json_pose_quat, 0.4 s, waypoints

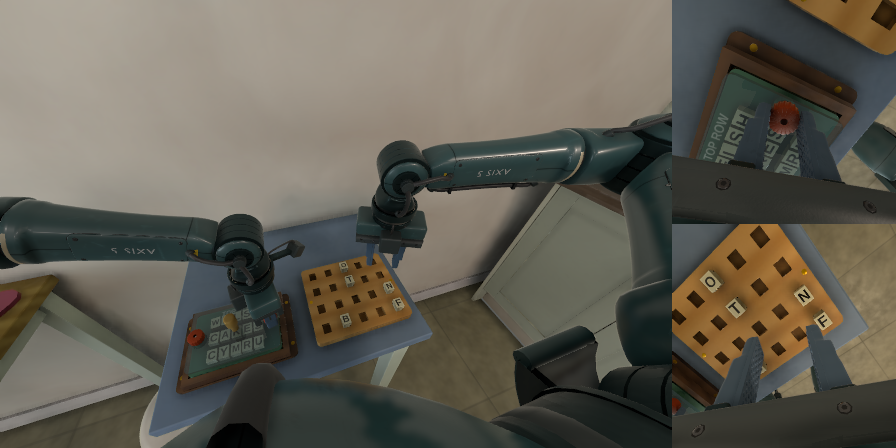R 367 -201 142, 7 -4 -100, -43 -90 1, 40. L 362 40 61, 0 0 -100, -97 -23 0, 25. Base. Camera 111 -24 493, 72 -22 -65, -29 -96 0
{"right": {"position": [0.367, -0.201, 0.142], "rotation": [0.015, 0.975, -0.220, 0.038], "gripper": 0.040}, "left": {"position": [0.362, 0.040, 0.061], "rotation": [0.002, -0.785, 0.620, 0.000], "gripper": 0.025}, "base": [0.000, 0.000, 0.000]}

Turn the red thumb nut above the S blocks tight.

{"right": {"position": [0.366, -0.201, 0.142]}, "left": {"position": [0.361, 0.040, 0.061], "rotation": [0.006, -0.785, 0.620, 0.001], "gripper": 0.036}}
